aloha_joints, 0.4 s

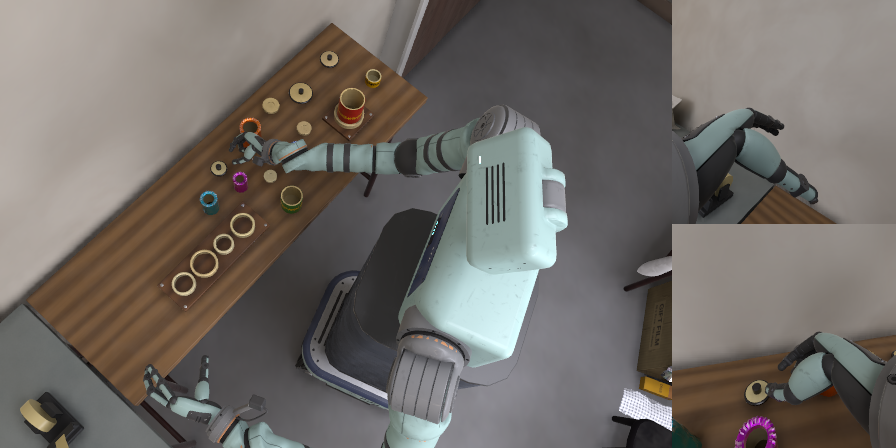R joints 22 10 -20 65 -11 -40 119, 586 -169 74, 54 47 -69, 65 -76 -1, 13, tips 13 21 104, 13 57 105, 5 37 63. L joints -17 31 24 126 81 -34 42, 402 369 380, 67 -68 -28, -73 -57 -37, 81, tips 13 10 103, 18 -89 104, 3 -89 105. Torso joints 386. Base. Camera 202 380 1448, 4 -33 -94, -91 -40 10
[-0.296, 0.542, 0.425, 2.198, 1.419, -0.596, 0.727, 1.00, 0.013, 0.010, 0.103, 0.018, -0.089, 0.104, 0.003, -0.089, 0.105, 0.385, 0.172, -0.350, 1.140, -0.198, -0.701, 2.075, 0.16, 0.013, 0.021, 0.104, 0.013, 0.057, 0.105, 0.005, 0.037, 0.063, 0.386, 0.000, 0.000, 0.000]

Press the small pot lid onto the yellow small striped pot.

[-0.296, 0.541, 0.423, 2.195, 1.422, -0.594, 0.720, 1.00, 0.013, 0.010, 0.103, 0.018, -0.089, 0.104, 0.003, -0.089, 0.105, 0.401, 0.150, -0.333, 1.082, -0.272, -0.669, 2.116, 0.17, 0.013, 0.021, 0.104, 0.013, 0.058, 0.105, 0.005, 0.037, 0.063, 0.387, 0.000, 0.000, 0.000]
